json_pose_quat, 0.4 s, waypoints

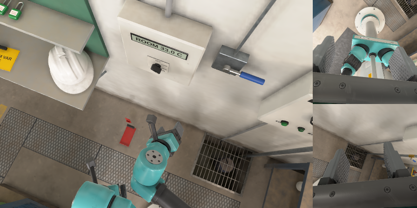R 664 -52 1330, 56 -48 -67, 2 -80 59, 60. L 497 185 1369, 0 0 -100, 0 -100 0, 94. Camera 554 33 2152, 25 -6 -97, -17 -98 2
{"right": {"position": [0.664, -0.052, 1.330], "rotation": [0.297, 0.908, 0.100, 0.278], "gripper": 0.060}, "left": {"position": [0.497, 0.185, 1.369], "rotation": [0.000, -1.000, 0.000, 0.000], "gripper": 0.094}}

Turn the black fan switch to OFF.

{"right": {"position": [0.805, -0.011, 1.286], "rotation": [0.435, 0.786, 0.146, 0.414]}}
